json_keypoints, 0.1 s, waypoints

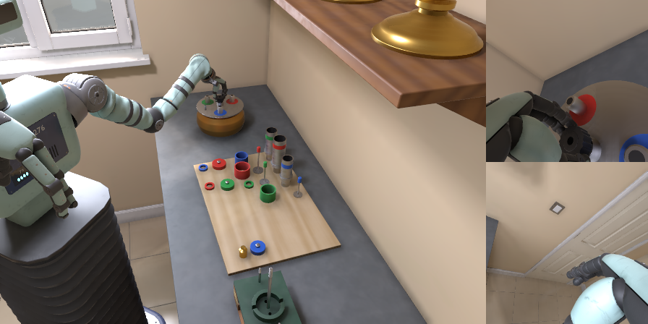R 495 -261 632, 0 0 -100, 100 0 0, 81, tips 13 -10 103, 18 89 104, 3 90 105. L 158 804 151, -1 0 -100, -21 -98 0, 28, tips 13 -19 104, 20 -60 106, 5 -60 105. Base. Camera 841 -446 920, -33 71 -62, 91 42 0
{"right": {"points": [495.1, -260.4, 752.5, 445.1, -260.5, 632.4, 545.7, -260.6, 632.6], "thumb": [12.6, -10.3, 103.3], "index": [17.8, 89.0, 104.3], "middle": [3.4, 89.6, 105.3]}, "left": {"points": [159.2, 804.7, 270.9, 153.1, 781.1, 151.0, 162.9, 827.9, 150.8], "thumb": [13.0, -19.4, 104.4], "index": [20.2, -60.1, 105.6], "middle": [5.5, -59.6, 104.8]}, "base": [0.0, 0.0, 0.000]}

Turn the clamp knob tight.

{"right": {"points": [496.5, -260.6, 752.1, 446.0, -260.5, 632.2, 546.6, -260.5, 632.1]}, "left": {"points": [157.5, 805.1, 270.0, 150.3, 790.2, 150.0, 165.0, 818.5, 149.9], "thumb": [12.9, -24.7, 103.3], "index": [19.5, -54.4, 104.4], "middle": [5.5, -57.4, 104.8]}, "base": [0.8, -0.7, -0.001]}
